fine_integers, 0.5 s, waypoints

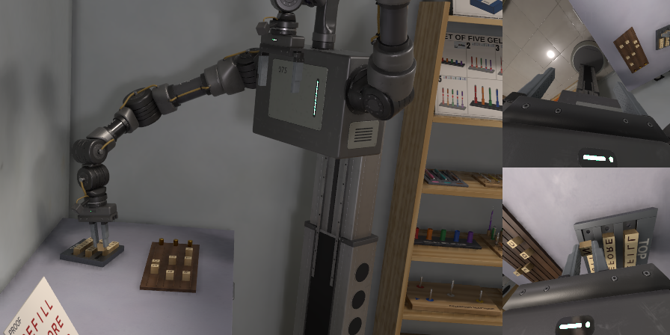R 485 -428 815, -9 13 -99, 59 -79 -16, 21. L 299 105 1378, 0 0 -100, 0 -100 0, 110. Camera 1383 1297 1562, -63 -74 -24, -77 63 8
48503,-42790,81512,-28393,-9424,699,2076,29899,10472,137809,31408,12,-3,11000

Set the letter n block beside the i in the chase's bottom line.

47746,-43628,79426,-28394,-9423,696,0,29876,10497,137870,31407,18,0,11000
